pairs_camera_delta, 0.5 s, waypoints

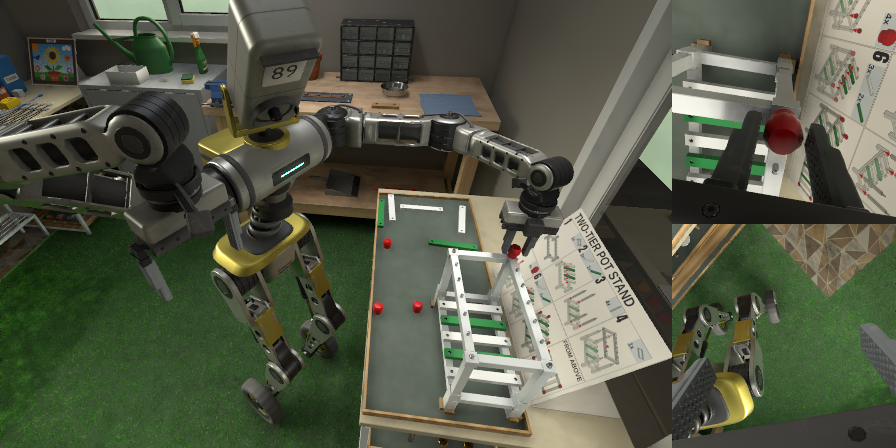R -192 58 501, 1 76 66, -62 52 -59, 110. L 425 59 828, 1 76 65, 98 12 -15, 35. Base. Camera 844, -1 -76 -66

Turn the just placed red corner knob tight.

R: position x=+0 y=+0 z=+0 | L: position x=+0 y=+0 z=+0 rotation rx=-0.5 ry=-50.8 rz=-44.1 | base forward=+0 left=+0 turn_left=+0.0
